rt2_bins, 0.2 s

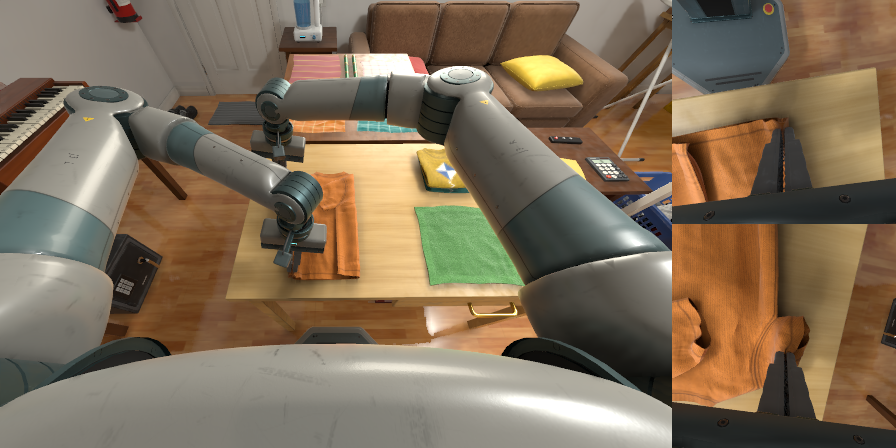R 597 171 825, 0 17 -98, 0 98 17, 2. L 344 113 793, -8 18 -98, 1 98 18, 4. Base. Head 0 57. Camera 126 2 1340, 54 0 -84, 0 -100 0

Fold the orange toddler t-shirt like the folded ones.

0 128 114 137 138 128 128 255 128 125 132 139 127 126 255 128 128 128 128 128
